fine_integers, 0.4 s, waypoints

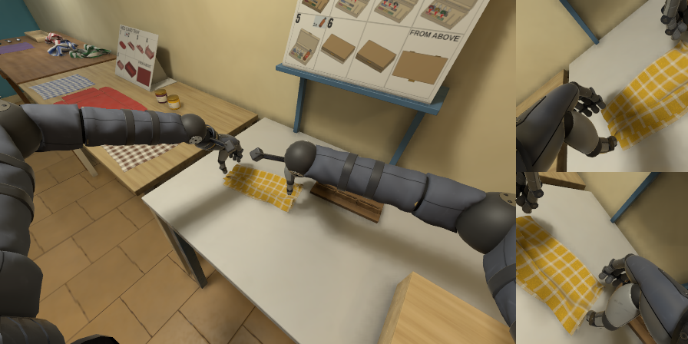R 603 43 74, 4 1 -100, 100 3 4, 58, tips 15 10 124, 21 83 125, 4 83 125, -12 84 122, -28 86 109. L 633 246 73, 3 -1 -100, -95 31 -4, 50, tips 15 -14 124, 21 -80 125, 4 -80 125, -13 -80 122, -27 -82 109. Base. Head 15 44. Camera 129 21 564, 70 18 -69, 26 -97 0
60335,4294,7432,21678,22394,538,5781,1480,1037,12418,2068,8332,12543,380,8304,12490,-1216,8395,12195,-2777,8620,10940,63347,24637,7336,-18336,25281,-489,5030,1514,-1422,12444,2083,-7951,12512,378,-7952,12521,-1262,-7976,12205,-2737,-8174,10918,0,0,0,2595,7681

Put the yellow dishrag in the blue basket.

57063,8030,8515,16720,26554,595,5797,1503,1064,12418,2087,8341,12470,377,8310,12486,-1212,8401,12191,-2782,8597,10909,60122,32906,12796,-18692,23423,-2795,5052,1519,-1413,12417,2079,-7957,12509,366,-7956,12531,-1258,-7995,12208,-2711,-8121,10917,-5,1,-2,2568,7677
